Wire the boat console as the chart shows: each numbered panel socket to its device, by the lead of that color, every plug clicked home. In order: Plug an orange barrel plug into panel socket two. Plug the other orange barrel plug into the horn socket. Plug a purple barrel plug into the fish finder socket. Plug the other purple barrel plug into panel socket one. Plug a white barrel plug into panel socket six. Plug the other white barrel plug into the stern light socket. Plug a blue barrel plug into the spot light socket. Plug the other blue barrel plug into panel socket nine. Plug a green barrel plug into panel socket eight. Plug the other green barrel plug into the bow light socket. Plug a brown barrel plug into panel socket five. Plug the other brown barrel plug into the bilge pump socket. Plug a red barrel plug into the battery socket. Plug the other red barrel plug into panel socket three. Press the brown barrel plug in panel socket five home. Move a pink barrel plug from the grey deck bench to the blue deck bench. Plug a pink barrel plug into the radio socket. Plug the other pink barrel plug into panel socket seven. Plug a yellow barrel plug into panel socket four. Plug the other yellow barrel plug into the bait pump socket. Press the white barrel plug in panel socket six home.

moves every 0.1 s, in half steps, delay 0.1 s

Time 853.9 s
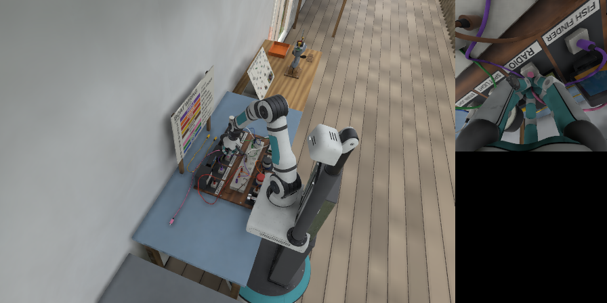C548 R517827538488599505408487537002t500493646i508499646m505508647r494508647l492497646e557687479

R500496500t500515490i478506484m486480483r515481484l521507485
R502496500i477506483m485479482r515480483l522508484
R502496500t500516489i476506482m485478481r516479482l523508483
hold
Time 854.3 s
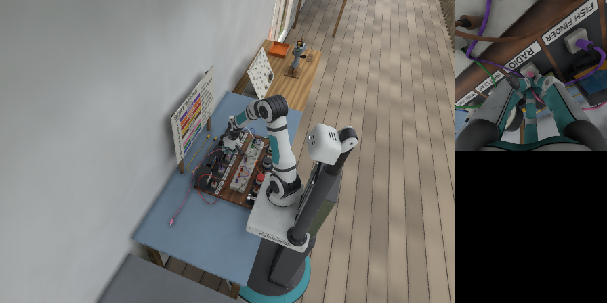C548 R517827538488599504408488537001t500493646i508499646m505508647r494507646l492497646e557686479

Rt500512492i482505488m488483487r513484487l518506488
Rt500508496i488503493m492488492r509489492l512504493
R502496500t500505497i492502496m495492495r506493495l508503496
R502494500
hold
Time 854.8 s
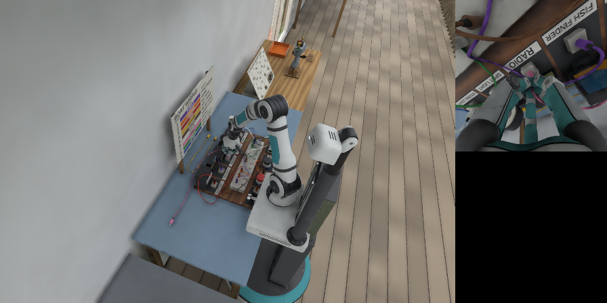C548 R517826538488599504408488537002t500492646i508498646m505508647r494508647l492497646e557686478

hold
R502504498
R502512498
R504514497
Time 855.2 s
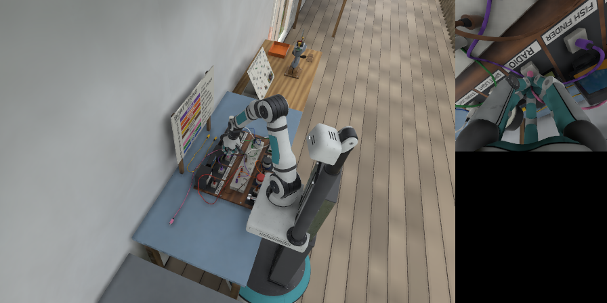C548 R517827538488599504408488537002t500492646i508498647m505508647r495508647l491498647e557686479

R504514497i492502495
R502510498t500501499i497500497m497496497r502496497l504501497
R502506498t500492500i505497499m503504499r497504499l495498499
R502504498t500487501i511495501m507509500r493509500l489496500
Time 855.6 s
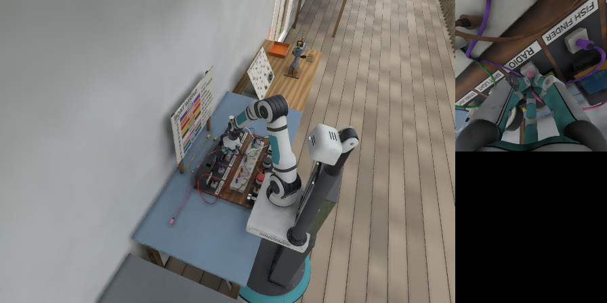C548 R517827538488599505408487537004t500490646i509498645m506508646r494508646l491497646e557686479

R502500498t500488501i512495501m507510500r493510501l488496501
R502494500i509497501l491497501
R502492500i504499500r498503500l496499500
R502492500m501501500
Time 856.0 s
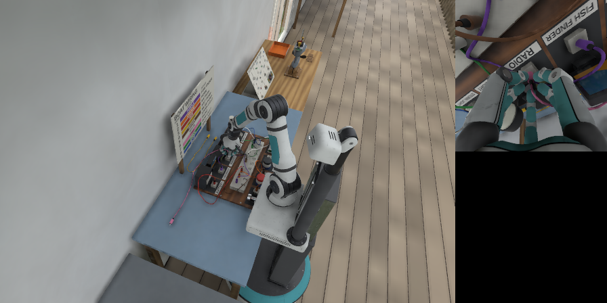C548 R517827538488599504408488537027t500479647i520493646m512517646r488518647l480494647e557686479

R502488500
R502482500
R502474498
R502464498
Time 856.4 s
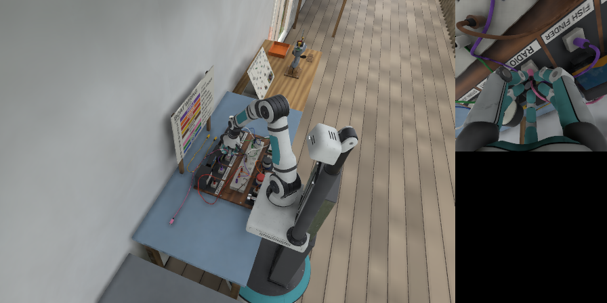C548 R517824538488599504408488537027t500478647i520493646m513517646r488518646l479494646e558685477

R500452498
R499434492505504505500
R495420483508512511500
R490416469503526516500
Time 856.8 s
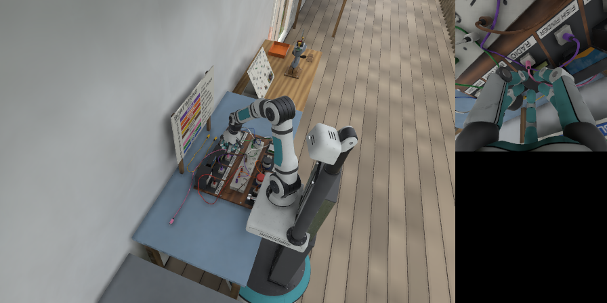C548 R517811537486599507409484538027t500478647i520493646m513517646r488518646l479494646e562681470

R482422459496538521500
R470436447487544521500
R459452432479544520500
R449466422473540519500
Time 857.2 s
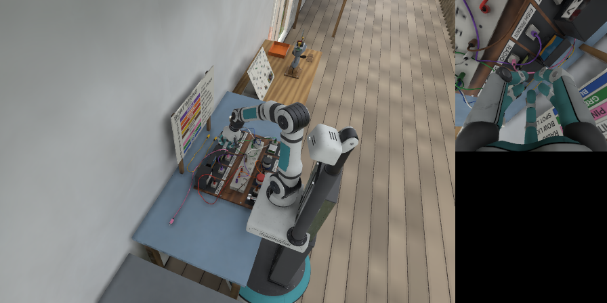C548 R510795524473596507430475567027t500478647i520493646m513517646r488518646l479494646e572676451

R442472415469538520500
R440480415466536516500
R441486419464536513500
R444494425461534509500
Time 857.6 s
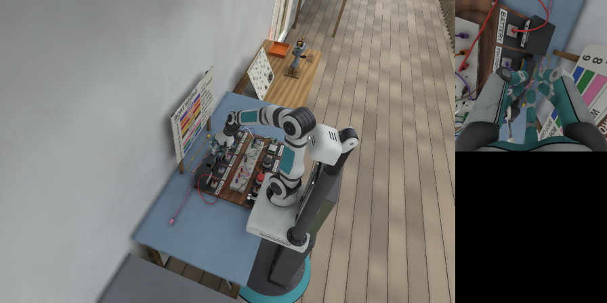C548 R498790508463593496452485587027t500478647i520493646m513517646r488518646l479494646e575675446

R447500432458534506500
R448506436458532502500
R448510438457532500500
R446516439457530496500
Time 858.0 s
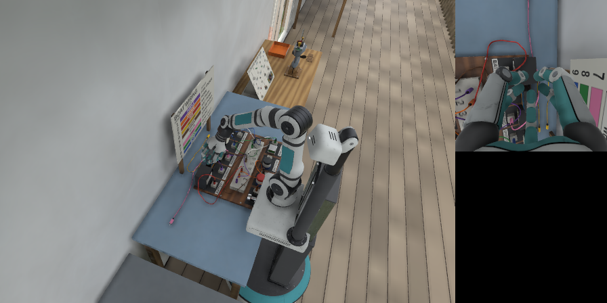C548 R486790492458588479477512596027t500478647i520493646m513517646r488518646l479494646e572675447

R444518437456530494500
R444520437456528492500
R444524437455526488500
R444528437457526486500
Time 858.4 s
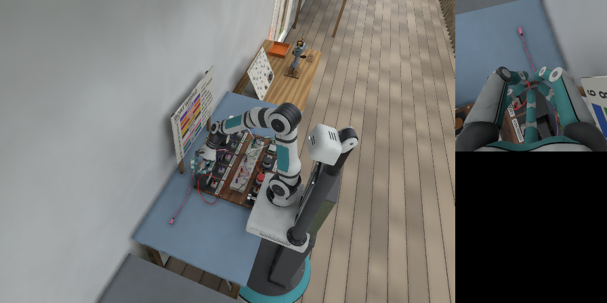C548 R472795476457580458503547588027t500478647i520493646m513517646r488518646l479494646e560678455

R443532435456526484500
R443540433458524479500
R443552431459518477500
R442568429472504481500
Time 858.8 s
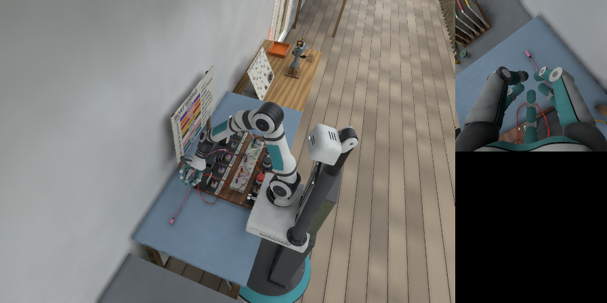C548 R459803460461571442527569567027t500478647i520493646m513517646r488518646l479494646e544684461

R443580431486490488500
R450582438493484493500
R460578446497486494500
R474570460500492500500
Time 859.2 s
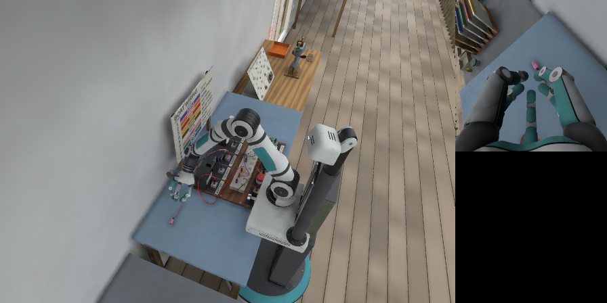C548 R448820446472570434527572564027t500478647i520493646m513517646r488518646l479494646e525697463

R489562474
R498552488
R499544496500500498500
R502526500
